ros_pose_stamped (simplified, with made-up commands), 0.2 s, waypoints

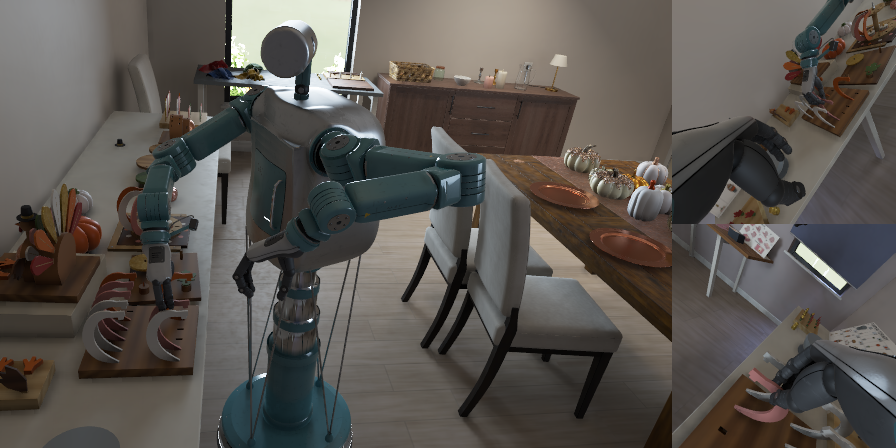R 435 165 162, -9 3 -100, 34 94 -1, 2, tips 15 38 125, 24 54 126, 7 56 125. L 320 450 343, 0 0 -100, -82 58 0, 42, tips 15 -18 124, 24 -76 126, 7 -75 125. Base. Camera 681 1223 907, -49 -76 -43, -86 49 11
right_pose: {position: {x: 0.4349, y: 0.1650, z: 0.1621}, orientation: {x: -0.174, y: -0.984, z: -0.005, w: 0.046}}
right_gripper: {position: 0.0015}
right_thumb: {thumb_x: 0.0150, thumb_y: 0.0385, thumb_z: 0.1253}
right_index: {index_x: 0.0241, index_y: 0.0545, index_z: 0.1260}
right_middle: {middle_x: 0.0065, middle_y: 0.0555, middle_z: 0.1255}
left_pose: {position: {x: 0.3203, y: 0.4497, z: 0.3430}, orientation: {x: -0.461, y: 0.887, z: -0.002, w: 0.001}}
left_gripper: {position: 0.0419}
left_thumb: {thumb_x: 0.0148, thumb_y: -0.0183, thumb_z: 0.1245}
left_index: {index_x: 0.0243, index_y: -0.0755, index_z: 0.1258}
left_middle: {middle_x: 0.0070, middle_y: -0.0749, middle_z: 0.1248}
base: {forward: 0.0000, left: 0.0000, turn_left: 0.000}

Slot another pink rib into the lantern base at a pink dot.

right_pose: {position: {x: 0.4349, y: 0.1650, z: 0.1620}, orientation: {x: -0.174, y: -0.984, z: -0.005, w: 0.046}}
right_gripper: {position: 0.0000}
right_thumb: {thumb_x: 0.0160, thumb_y: 0.0525, thumb_z: 0.1203}
right_index: {index_x: 0.0221, index_y: 0.0475, index_z: 0.1230}
right_middle: {middle_x: 0.0055, middle_y: 0.0505, middle_z: 0.1225}
left_gripper: {position: 0.0427}
left_thumb: {thumb_x: 0.0150, thumb_y: -0.0174, thumb_z: 0.1245}
base: {forward: 0.0000, left: -0.0001, turn_left: 0.000}
